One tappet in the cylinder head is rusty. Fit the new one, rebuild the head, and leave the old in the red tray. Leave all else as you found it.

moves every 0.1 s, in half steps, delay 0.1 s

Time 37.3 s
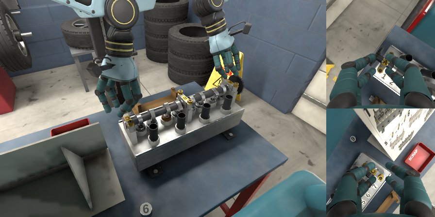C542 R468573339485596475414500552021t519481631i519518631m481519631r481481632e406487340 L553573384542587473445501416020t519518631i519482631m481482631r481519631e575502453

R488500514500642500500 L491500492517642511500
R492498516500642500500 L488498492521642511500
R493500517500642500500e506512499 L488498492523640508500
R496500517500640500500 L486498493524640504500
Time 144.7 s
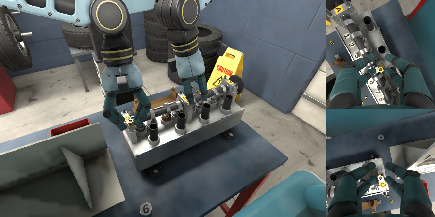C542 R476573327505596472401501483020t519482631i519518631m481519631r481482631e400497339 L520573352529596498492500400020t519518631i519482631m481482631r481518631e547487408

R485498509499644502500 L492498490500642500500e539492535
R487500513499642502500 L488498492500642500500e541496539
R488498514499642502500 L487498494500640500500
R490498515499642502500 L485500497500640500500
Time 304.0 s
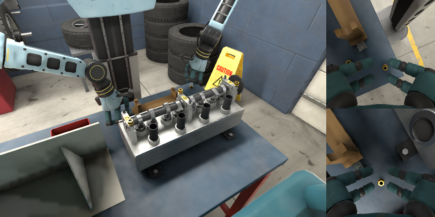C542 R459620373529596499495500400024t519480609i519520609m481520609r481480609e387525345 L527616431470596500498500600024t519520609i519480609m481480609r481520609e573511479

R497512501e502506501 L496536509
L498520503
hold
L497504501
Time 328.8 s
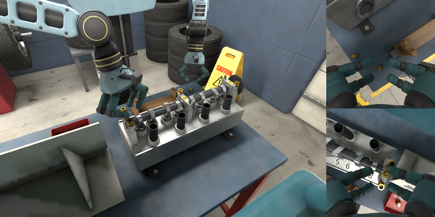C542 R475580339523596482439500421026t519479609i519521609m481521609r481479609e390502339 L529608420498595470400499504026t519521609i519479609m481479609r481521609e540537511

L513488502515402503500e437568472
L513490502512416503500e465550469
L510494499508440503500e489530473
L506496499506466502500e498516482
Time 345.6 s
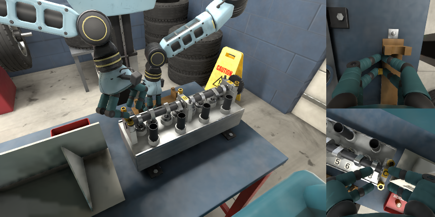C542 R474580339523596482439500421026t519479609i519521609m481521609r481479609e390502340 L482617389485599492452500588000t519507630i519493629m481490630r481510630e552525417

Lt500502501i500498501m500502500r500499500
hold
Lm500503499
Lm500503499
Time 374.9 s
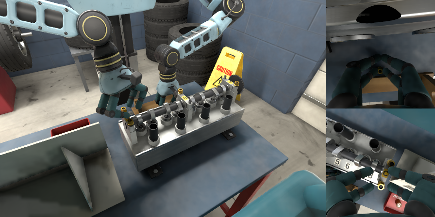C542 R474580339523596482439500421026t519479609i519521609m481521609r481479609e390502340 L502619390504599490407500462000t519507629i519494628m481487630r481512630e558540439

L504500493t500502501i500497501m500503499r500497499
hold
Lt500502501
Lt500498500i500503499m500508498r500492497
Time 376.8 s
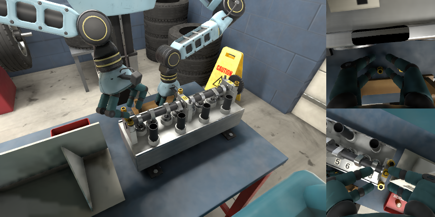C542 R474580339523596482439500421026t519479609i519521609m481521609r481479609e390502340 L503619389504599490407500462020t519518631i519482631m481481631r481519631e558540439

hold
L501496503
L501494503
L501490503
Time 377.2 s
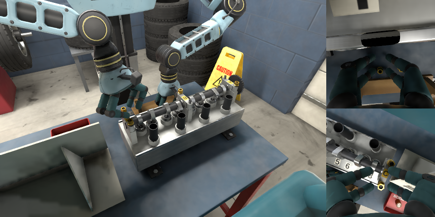C542 R474580339523596482439500421026t519479609i519521609m481521609r481479609e390502340 L503619389504599490407500462020t519518631i519482631m481481631r481519631e558539438

L499484502
L499478502
L499476502
L499480502
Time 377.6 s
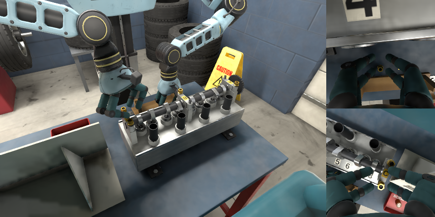C542 R474580339523596482439500421026t519479609i519521609m481521609r481479609e390502340 L503616389504599490407500462020t519518631i519482631m481481631r481519631e559539438

L499486502
hold
hold
hold
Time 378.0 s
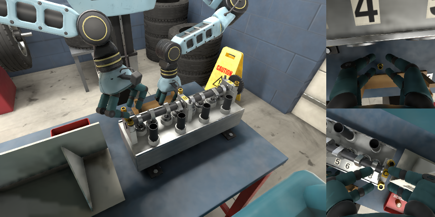C542 R474580339523596482439500421026t519479609i519521609m481521609r481479609e390502340 L503614389504599490407500462020t519518631i519482631m481481631r481519631e560538438

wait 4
L492480502
L481458499
L459442496
L441438494
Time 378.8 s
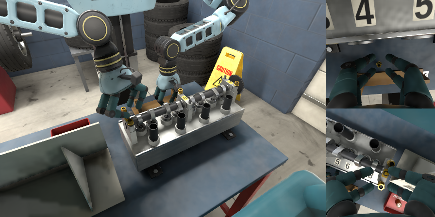C542 R474580339523596482439500421026t519479609i519521609m481521609r481479609e390502340 L502610388504599490407500462020t519518631i519482631m481481631r481519631e560537438

L434444494
L440454493
L456470497
hold
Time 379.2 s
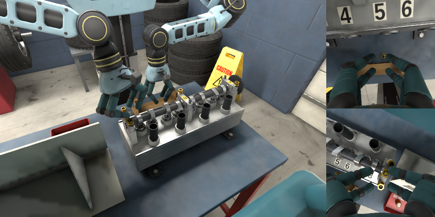C542 R474580339523596482439500421026t519479609i519521609m481521609r481479609e390502340 L492602387504599490407500462020t519518631i519482631m481481631r481519631e556537431

hold
L499498502
hold
hold
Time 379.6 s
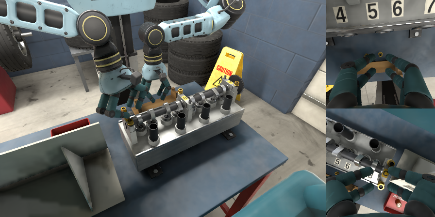C542 R474580339523596482439500421026t519479609i519521609m481521609r481479609e390502340 L490601387504599490407500462020t519518631i519482631m481481631r481519631e554538429

Lt500503501i500497501m500498501r500502501
Lt500514503i500486503m500486503r500513503
Lt500531504i500469504m500469504r500530504
Lt500540500i500459500m500459500r500541500
Lt500534496i500464497m500464497r500536497
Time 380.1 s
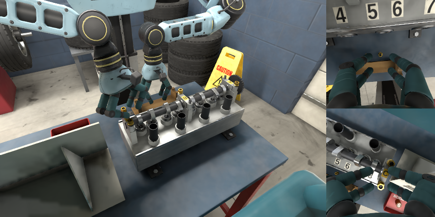C542 R474580339523596482439500421026t519479609i519521609m481521609r481479609e390502340 L490601387504599490407500462035t519526634i519475633m481475633r481525633e554538429

Li500478496
hold
hold
hold
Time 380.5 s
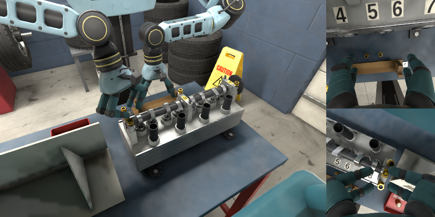C542 R474580339523596482439500421026t519479609i519521609m481521609r481479609e390502340 L490601387504599490407500462112t519565631i519436632m481435632r481564631e554538429

L500504500498496499500t500488500i500511499m500511499r500488500
L501508498495492497500t500487500
L505514496492488497500t500488500i500510500m500511500r500489500
L505516496491484496500t500489500i500511500m500511500r500490500
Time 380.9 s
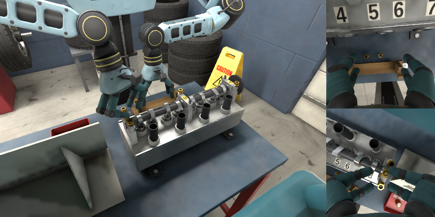C542 R474580339523596482439500421026t519479609i519521609m481521609r481479609e390502340 L490601386505599489408500460094t519555631i519444631m481443631r481556632e554538429

L506520494491482496500t500488496i500511499m500512500r500489499
L506520494489480495500t500488491i500511496m500511496r500489495
L507524493490480493500t500484484i500511489m500511490r500489489
L507526493488478492500t500486484i500517482m500515483r500484482
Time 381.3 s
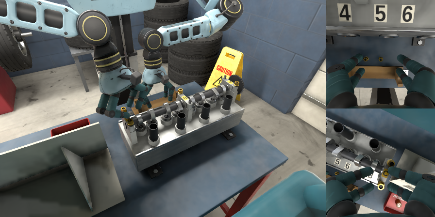C542 R474580339523596482439500421026t519479609i519521609m481521609r481479609e390502340 L491605385509598485413500451067t519540625i519456629m481456630r481543629e553540430

L507530493488478492500t500489488i500515484m500515484r500486484
L507532493488478492500t500491493i500511488m500512487r500489488
L506536494490480493500t500492496i500508492m500509491r500491492
L506536494492482494500t500497498i500508496m500508495r500492496
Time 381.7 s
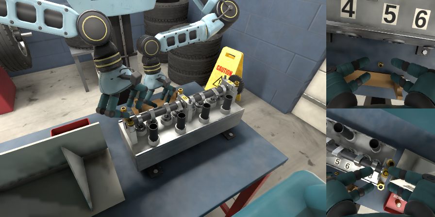C542 R474580339523596482439500421026t519479609i519521609m481521609r481479609e390502340 L493610384515597480420500440036t519525610i519473612m481473613r481528612e551543430

L505534496493488496500t500497499i500502498m500502498r500497498
L503534499495492497500i500503499m500504499r500496499
L502532501i500502499m500502499r500498499
L502528501t500497498i500506497m500505497r500495497
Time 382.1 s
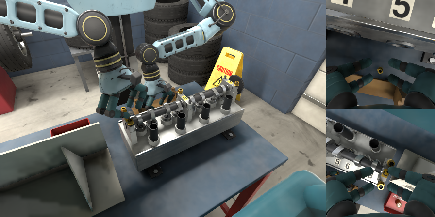C542 R474580339523596482439500421026t519479609i519521609m481521609r481479609e390502340 L493616383519596479424500435027t519521609i519477609m481478609r481522609e548545430

L501526503t500499499i500502499m500502499r500499499
L499524502t500497499i500503499m500504499r500496499
L501522503t500501501i500499501m500500501r500501501
L499518502
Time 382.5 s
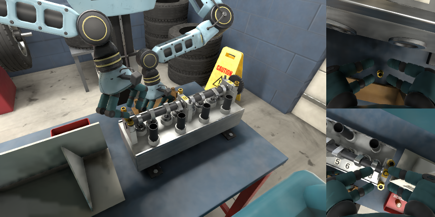C542 R474580339523596482439500421026t519479609i519521609m481521609r481479609e390502340 L494620383519596478424500435022t519519608i519481608m481481608r481519608e547547431

L501516503
L501514503m500499501r500501501
L501510503
L499506502
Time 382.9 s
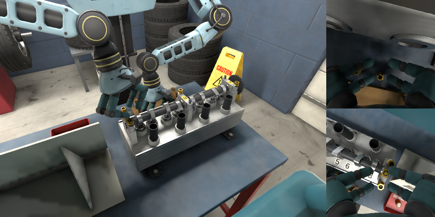C542 R474580339523596482439500421026t519479609i519521609m481521609r481479609e390502340 L494623383519596478424500435024t519520609i519480609m481481609r481520609e546548431

L499504502
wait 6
Lm500499500
hold
hold
Lt500495500i500505500m500505500r500495500
Lm500505500
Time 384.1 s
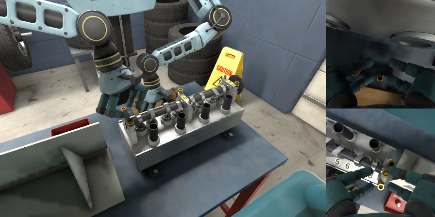C542 R474580339523596482439500421026t519479609i519521609m481521609r481479609e390502340 L493624383519596478424500435024t519520609i519480609m481480609r481520609e546548431

Lm500505500r500495500
Lt500495500i500505500m500505500r500495500
Lt500495500i500505500m500505500r500495500
Lm500505500r500495500
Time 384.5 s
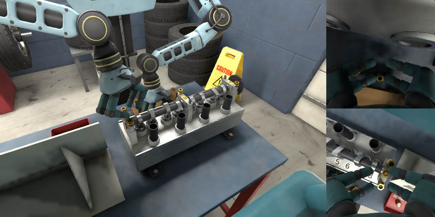C542 R474580339523596482439500421026t519479609i519521609m481521609r481479609e390502340 L494624383519596478424500435013t519514609i519485609m481485609r481515609e546548431

Lt500495500i500505500m500499500r500501500
Lt500495501i500505501m500499500r500501500
Lt500495500
Lt500496500i500505500
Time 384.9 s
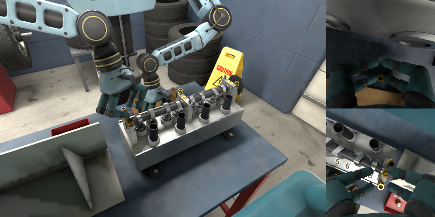C542 R474580339523596482439500421026t519479609i519521609m481521609r481479609e390502340 L493624383519596478424500435001t519508609i519491609m481486609r481514609e546548431

Lt500500499i500501499m500502499r500498499
Lt500500499i500501498m500503498r500497498
hold
Lt500498499i500502498m500504498r500496498
Lm500503499r500497499
Lm500503499r500497499
Li500502499
L502498501
L502496501
L501492503
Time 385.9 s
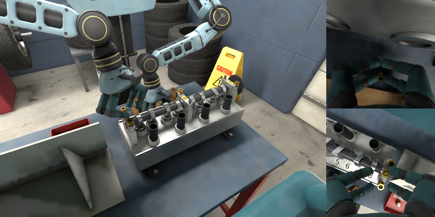C542 R474580339523596482439500421026t519479609i519521609m481521609r481479609e390502340 L494624383519596478424500435000t519506609i519493609m481487609r481513609e546548431

L499488502
L499484502
L499482502
L501482503
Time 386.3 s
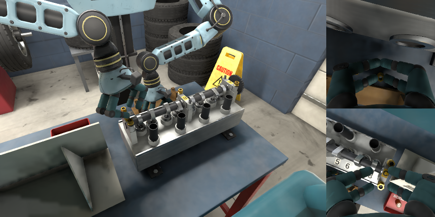C542 R474580339523596482439500421026t519479609i519521609m481521609r481479609e390502340 L493622383519596478424500435000t519506609i519493609m481487609r481513609e546548431

L502484501
L502486501
L499490502
L499494502
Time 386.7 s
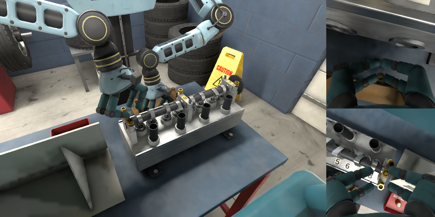C542 R474580339523596482439500421026t519479609i519521609m481521609r481479609e390502340 L494620383519596478424500435000t519506609i519493609m481487609r481513609e547547431

L499496502
hold
hold
hold
L502480501500498500500
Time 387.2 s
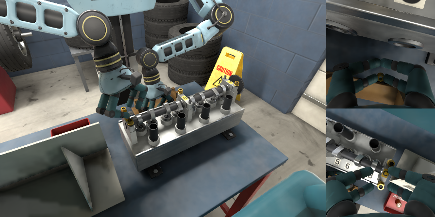C542 R474580339523596482439500421026t519479609i519521609m481521609r481479609e390502340 L494619383519596478424500435000t519506609i519493609m481487609r481513609e547547431

L503458499
L506426494
L509402490500496500500
L516384480500494500500
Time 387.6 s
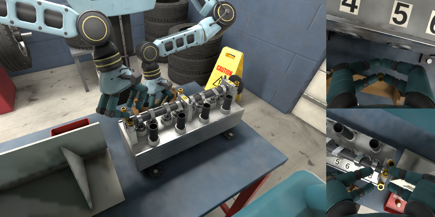C542 R474580339523596482439500421026t519479609i519521609m481521609r481479609e390502340 L494613382519596478425500434000t519506609i519493609m481487609r481513609e549545430

L523376472500492500500
L529374464
L535376459501494498500
L542384449501492498500
